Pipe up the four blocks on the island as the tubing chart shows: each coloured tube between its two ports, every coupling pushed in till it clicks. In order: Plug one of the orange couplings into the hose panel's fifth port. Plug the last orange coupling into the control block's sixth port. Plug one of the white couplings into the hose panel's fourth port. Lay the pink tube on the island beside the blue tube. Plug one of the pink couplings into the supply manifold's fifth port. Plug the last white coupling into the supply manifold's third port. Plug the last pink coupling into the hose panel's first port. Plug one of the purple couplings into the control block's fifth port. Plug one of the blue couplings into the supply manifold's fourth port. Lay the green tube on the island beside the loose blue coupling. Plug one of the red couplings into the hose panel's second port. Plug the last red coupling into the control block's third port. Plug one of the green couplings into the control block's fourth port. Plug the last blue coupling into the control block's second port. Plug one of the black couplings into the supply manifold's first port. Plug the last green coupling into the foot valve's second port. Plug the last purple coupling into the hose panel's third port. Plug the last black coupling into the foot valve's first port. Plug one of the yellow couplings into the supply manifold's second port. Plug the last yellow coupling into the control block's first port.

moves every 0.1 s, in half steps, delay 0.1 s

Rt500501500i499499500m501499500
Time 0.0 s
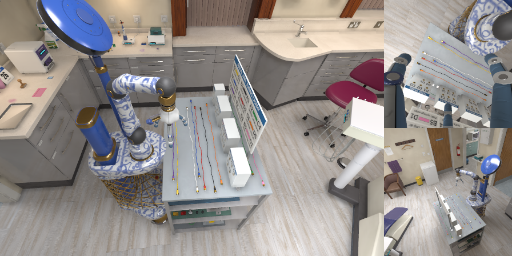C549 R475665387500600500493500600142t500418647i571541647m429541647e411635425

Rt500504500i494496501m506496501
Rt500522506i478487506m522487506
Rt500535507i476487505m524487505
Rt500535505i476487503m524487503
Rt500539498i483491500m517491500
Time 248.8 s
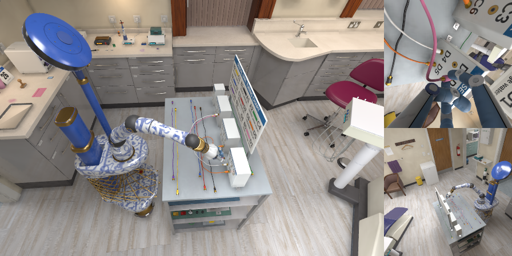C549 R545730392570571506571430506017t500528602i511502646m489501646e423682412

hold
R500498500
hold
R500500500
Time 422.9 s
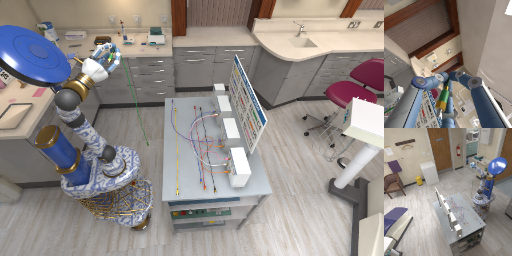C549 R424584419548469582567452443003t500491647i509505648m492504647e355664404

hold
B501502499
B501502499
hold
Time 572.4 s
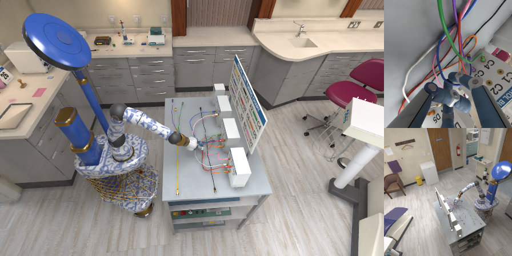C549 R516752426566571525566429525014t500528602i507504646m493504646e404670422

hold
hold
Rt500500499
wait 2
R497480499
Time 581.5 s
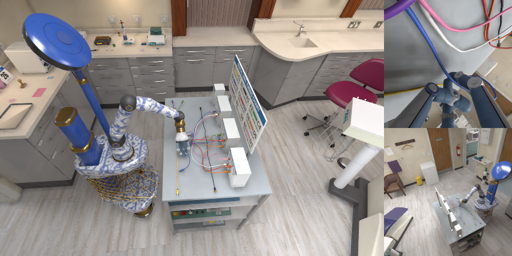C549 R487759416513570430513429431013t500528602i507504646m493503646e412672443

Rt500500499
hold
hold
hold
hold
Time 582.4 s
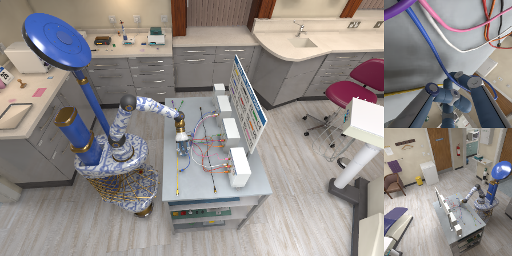C549 R487759416513571430513429431015t500529602i508504646m492504646e412672443

hold
Rt500500499
hold
hold
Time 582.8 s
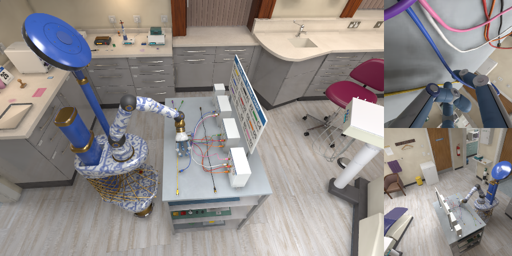C549 R487759416513571430513429431025t500528602i515508646m486508647e412672443

hold
hold
Rt500500501
hold
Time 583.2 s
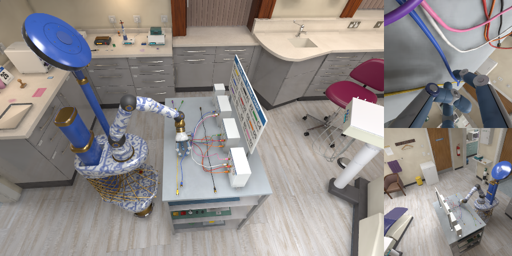C549 R487759416513571430513429431026t500528602i515508646m485508647e412672443

hold
R486494498
R472488498
R471472496
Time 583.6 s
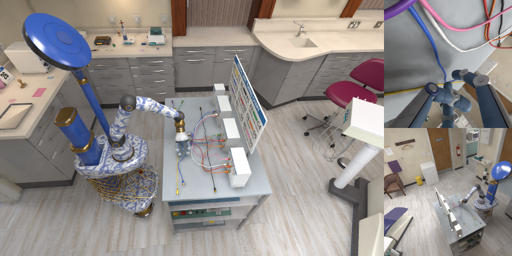C549 R485758416513571430513429431026t500529602i515508646m485508647e409671442

R479460495
R488450490
R496446487
R501444479
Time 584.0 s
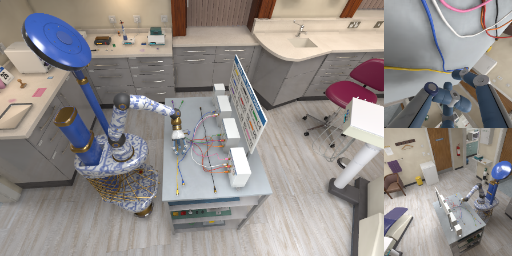C549 R481749414514571431513429431026t500529603i515508646m485508647e402668441

R504444476
R506446475500500500500
R506452477
R504470485
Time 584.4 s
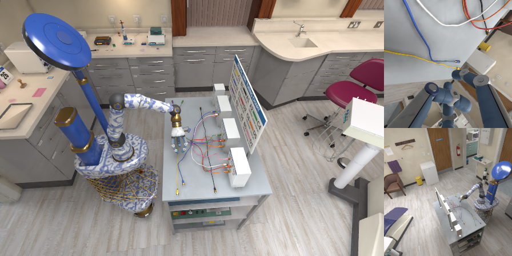C549 R482739410513571431513429430026t500529603i515508646m485508647e399667440

hold
hold
hold
R503500470
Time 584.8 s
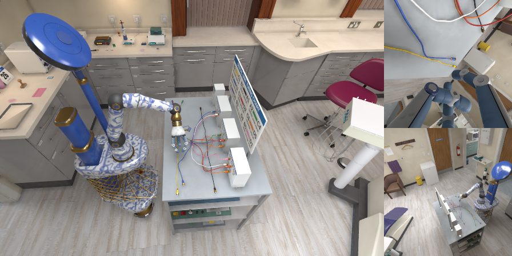C549 R482735408513571431513429430026t500528603i515508646m485508647e398666439

R505498437500498500500
R508498411500496500500
R509502400500496500500
R509524400500496500500
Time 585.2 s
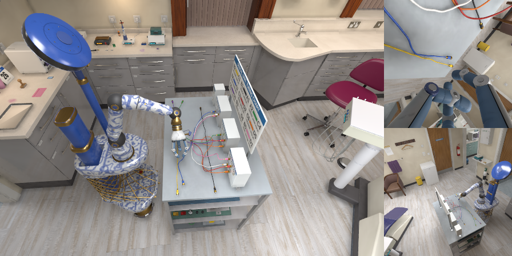C549 R484735397514571431514429431026t500529602i515508646m485508647e398666437

R508546407499494498500
R505566424499494498500
R503578438499494498500
R503574461e531512481
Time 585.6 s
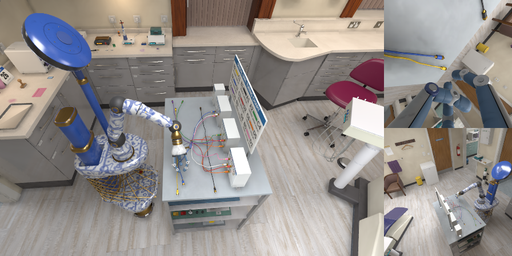C549 R485744377516571431516430431026t500528603i515508646m485508647e402668433

R502558481
R499534494
hold
hold
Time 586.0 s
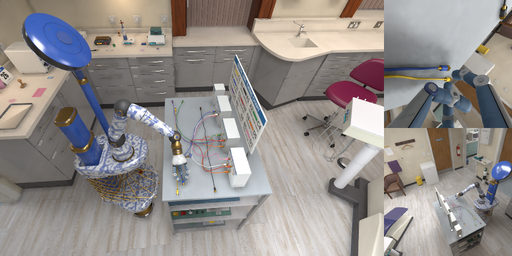C549 R486756372517571431517429431026t500529603i515508646m485508647e408670431

hold
R506518499
R511534499500502500500
R511538499
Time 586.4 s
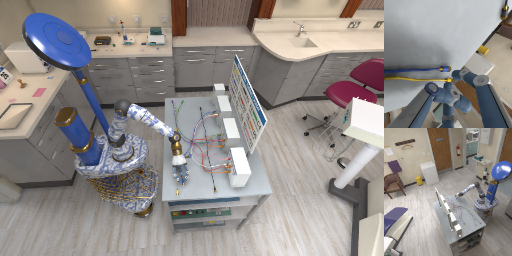C549 R486758372517571431517429431026t500529603i515508646m485508647e409671430

R504532500
R500518500
hold
Ri501497500m499497499
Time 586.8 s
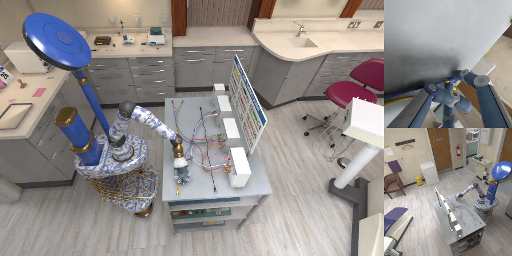C549 R488764372517570431516429432027t500528603i515510646m486511647e413673430

Ri501496501m498495499
Ri493492500m507491499
Ri485488493m516486491
R499506498m518485488
Ri489489492m514487489
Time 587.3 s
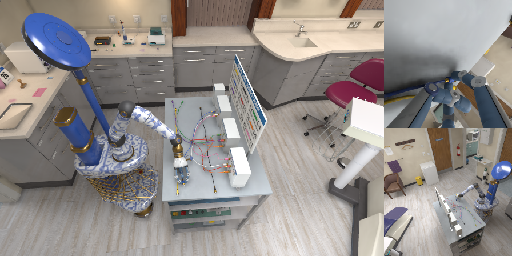C549 R488763371517570431516429432022t500529602i512508647m488507647e413672430

Rm511489491
hold
Ri490491494m510490493
hold
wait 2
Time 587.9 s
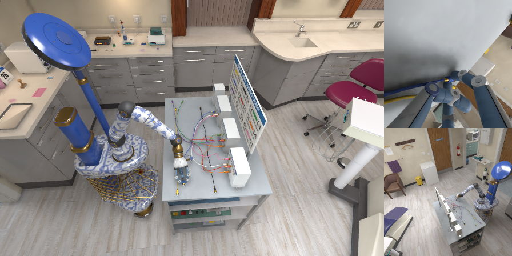C549 R488763371517570431516428432021t500528603i512507646m489506645e413672430

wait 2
R499506503t500500498
R499502503t500500499
R501500502
Rt500500501i490493494m510492493
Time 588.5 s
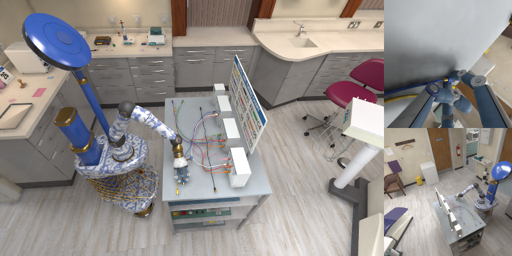C549 R487763371517570431516429432020t500529601i512505646m489504645e412672430

Ri490495495m511494494
Ri490496495m511495494
Ri491498497m511498496
Ri483495492m516498495
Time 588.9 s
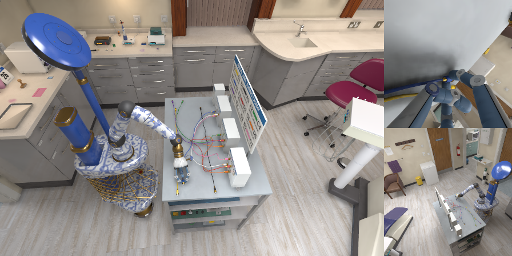C549 R488763371517570431516429432019t500529602i512503646m489502644e412672430

Rt500500499
hold
Rm516496493
Ri483495491
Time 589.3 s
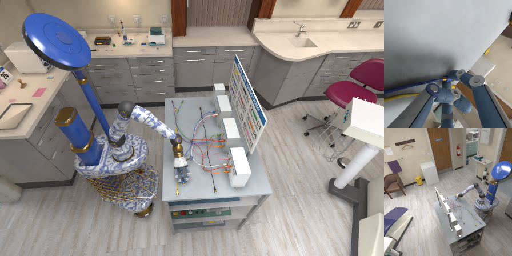C549 R488763372517570431516429432018t500529601i511504646m489503646e412672430

hold
hold
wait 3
Rt500500501i498500498m501501499
Rt500499500i509505500m491505500
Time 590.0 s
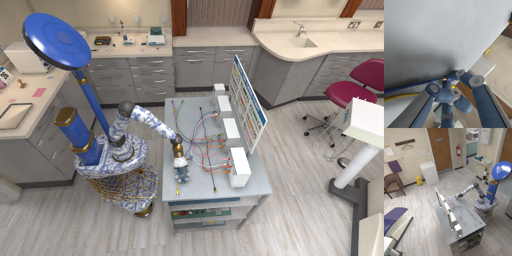C549 R488763372517570431516429432018t500528601i511504646m490503646e412672430

Rt500499499i509505499m491505499
R499504498i509505499m491504499
Ri505503500m495502500
Ri498500501m501501501
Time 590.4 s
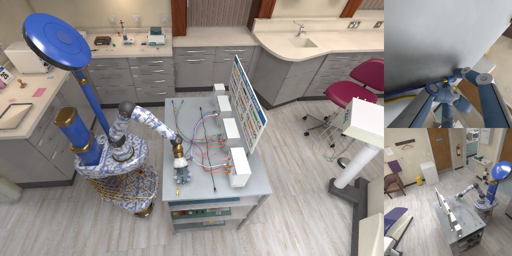C549 R488763371517571431516429431031t500528601i520509645m481508645e413672430

Rt500501501i495499501m504500501
Rt500501502
Ri496500500m503500500
Ri498500500
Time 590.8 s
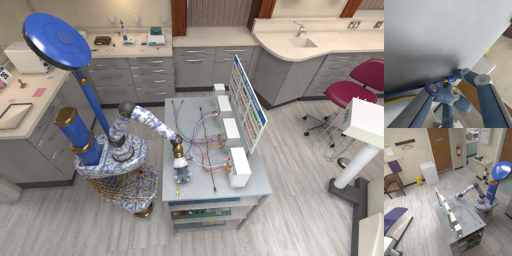C549 R488763371517571431516429431028t500528602i517508646m484508646e413672430

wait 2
R500504500
R500508500
hold
Ri500498500m501499501
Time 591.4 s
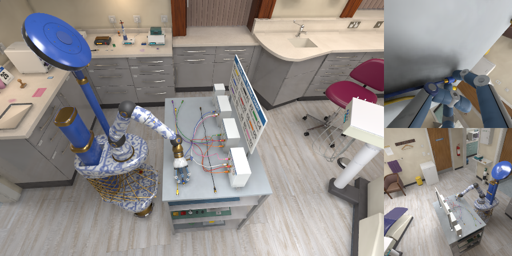C549 R488764372517570431516429431027t500529602i515510646m485510646e413673430

Ri500496500m501497501
Ri500494500m502496501
Ri500493500m501494500
R500506500i499492500m500493500
R499508503i499492499m499492499
R499508503
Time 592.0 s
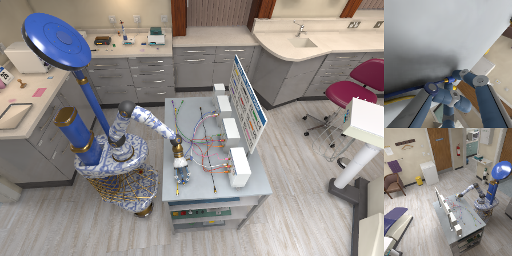C549 R487763372517570431516429432026t500529602i515509648m486509648e413672430

R499508503
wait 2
R499506503
R498504505
hold
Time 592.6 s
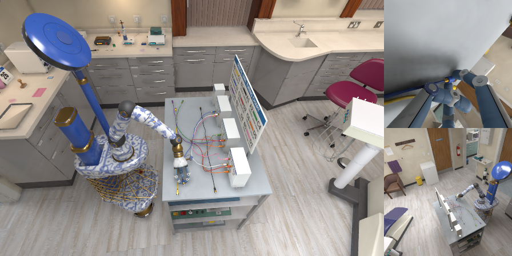C549 R487763372517570431516429432026t500529602i515509648m485509648e413672431

hold
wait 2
Ri492496499m508496499
Ri481489489m520489489
hold
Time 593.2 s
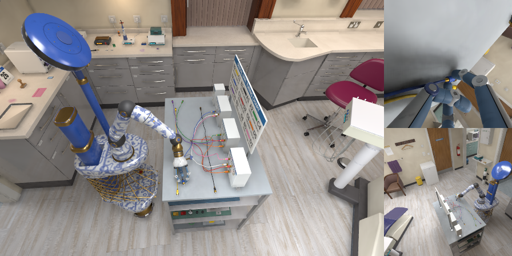C549 R487763373517570431516429432025t500529602i514508648m485508648e412672431

Ri485489490m515489490
Ri486491491m514491491
Rm513492491
Rm513492492
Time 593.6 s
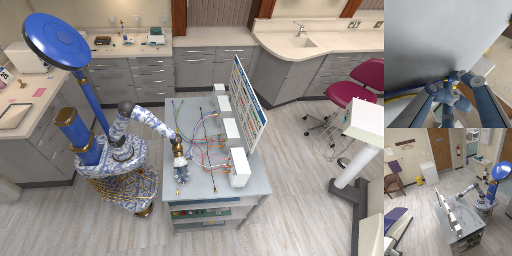C549 R487763372517570431516429432020t500529603i511506647m489506647e412672431

hold
R499508503
hold
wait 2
R501504502
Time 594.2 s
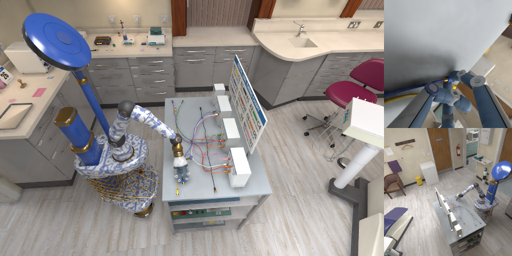C549 R487763373517570431516429432020t500529603i511506646m489505646e412672431

R501502502t500500499
Rt500500498
R498504501i486494492
hold
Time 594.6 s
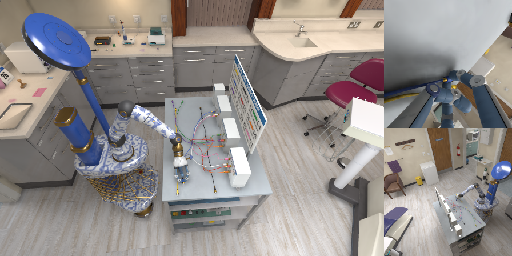C549 R487763373517570431516429432019t500529601i511504646m489504646e412672431

Rt500500501m514495493
Ri489496495m511496495
Rt500500502i483494492m517495492
hold
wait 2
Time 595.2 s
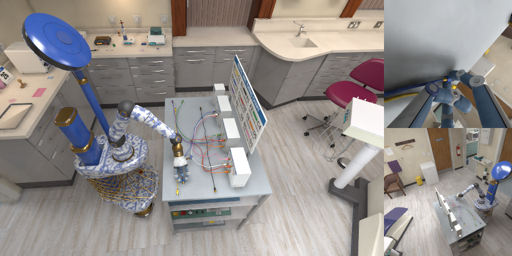C549 R487763373517570431516429432019t500529603i511504646m489504646e412672431

Rt500500498
hold
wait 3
R499480503t500500501
R501458511
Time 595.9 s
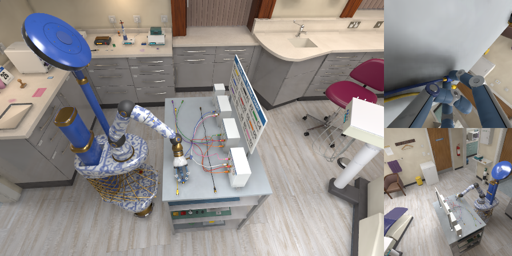C549 R487762373517570431516429432018t500529601i511503647m489503646e412672431

R501454538t500500501i483497491m516497492
R502466564501498502500i483498492
R502476577501488502500
R500482576500478500500
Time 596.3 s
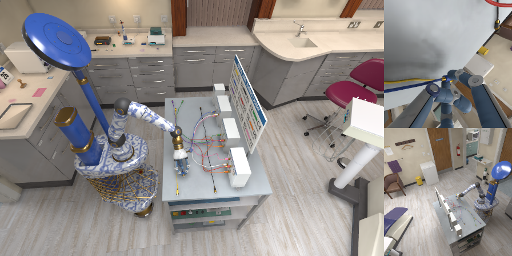C549 R488754383518571432518429432018t500529602i511501646m489501646e407670433

R499482574500470500500
R501482575500464500500
R502478572500464500500
R504476572501464502500
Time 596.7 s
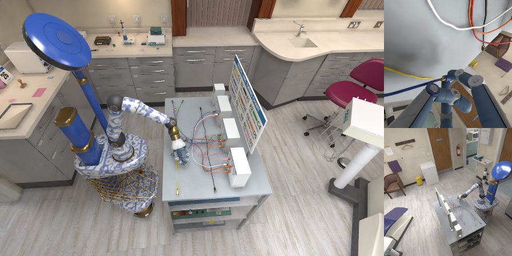C549 R488749401536570438535429439018t500529602i511501646m489501646e395666437

R507474572501462502500
R509472569502462499500
R515468566502464499500
R520468564501464502500
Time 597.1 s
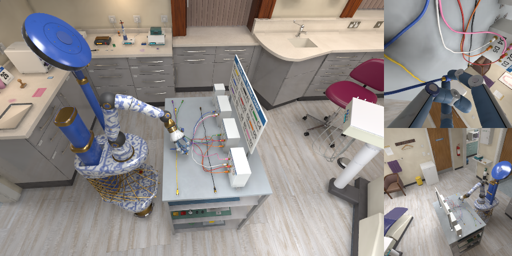C549 R490744414549570449549429449018t500529602i511501646m489501646e388664438

R533470557501462502500
R543472550502462499500
R553474543502462499500
R560476535500462500500
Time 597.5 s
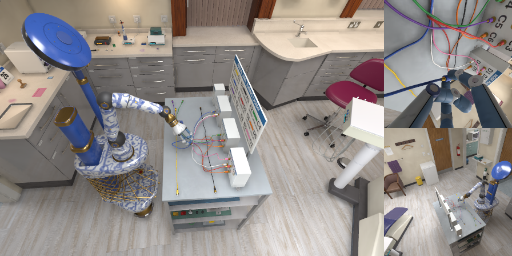C549 R497738427561571464561429464018t500529602i511501646m489501646e384664438

R566480525500464500500
R570482519502464499500
R572482516502462499500
R573482513501462497500
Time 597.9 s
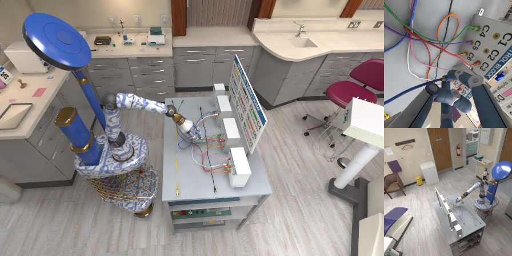C549 R511734433568572482569430482018t500529602i511501646m489501646e391665438

R576484514501462497500
R578484513501464497500
R578486513500472500500
R574490515500482500500
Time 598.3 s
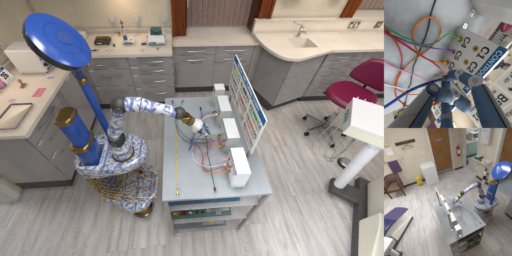C549 R528730437570571500571430500018t500529602i511501646m489501646e403668434

R569498513501490497500
R555506508
R532508502
hold
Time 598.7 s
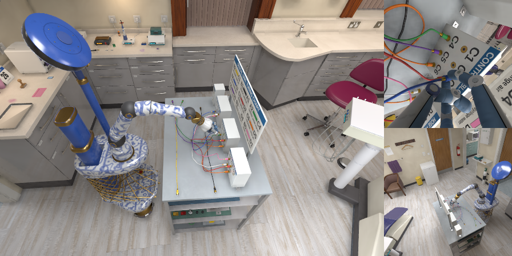C549 R541730440570571505571430505018t500529602i511501646m489501646e417675431

hold
hold
Ri491500496m510499495
Ri482497489m518496489
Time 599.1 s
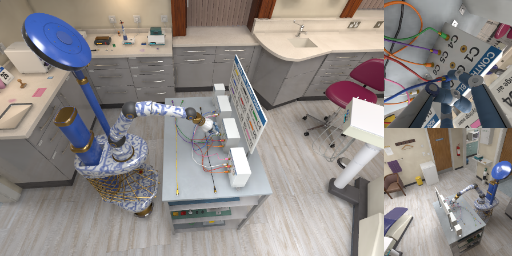C549 R541730440571570505570429505018t500529602i511501646m489501646e417675431

hold
Rm517497490
Rt500500499i482498490
hold
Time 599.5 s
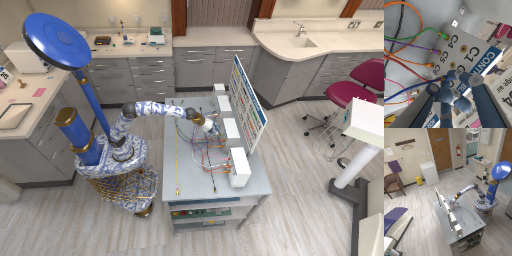C549 R541730440571570505570429505018t500529601i511500645m489500645e417675431

hold
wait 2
R501518506501496497500t500500501
R504536512501494493500
R510538511501494493500
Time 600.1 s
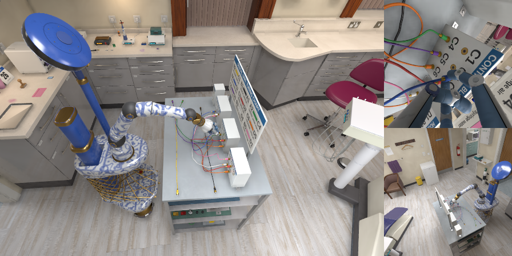C549 R541733441572569506569428506018t500529602i511500645m489500645e417675431

R513528509
R513516505
R515506504t500500499
R523500502
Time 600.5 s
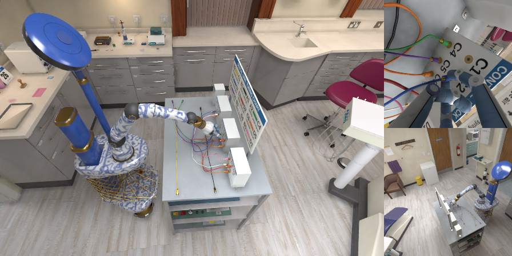C549 R544738443573568508567427507018t500529602i511500645m489500645e419676430

R531498500
R522498500
R512498501499500498500
hold
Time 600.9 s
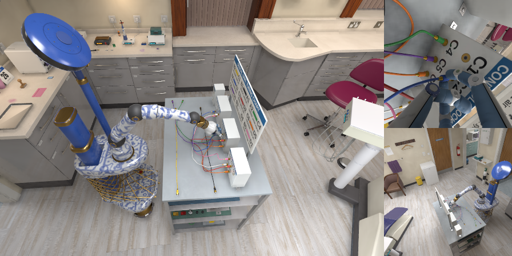C549 R548737443573568508568427507018t500529601i511497644m489496643e423679430

hold
R509500500
R513500500
R516500501
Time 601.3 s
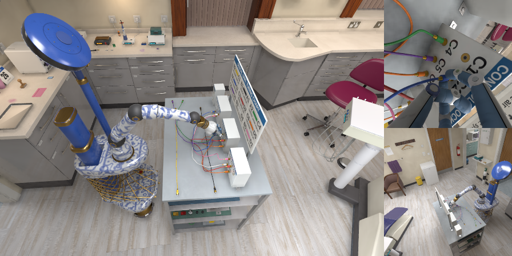C549 R549737443573568508567427507019t500528601i511496643m489495643e424679430

R516498501
R514498502
hold
hold
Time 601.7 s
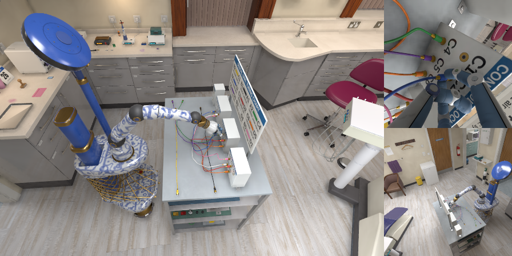C549 R550737443573568508568427507020t500529601i511494642m490492641e425680430

hold
Rt500500501i478503488m522506488
Ri477503488m523506488
hold
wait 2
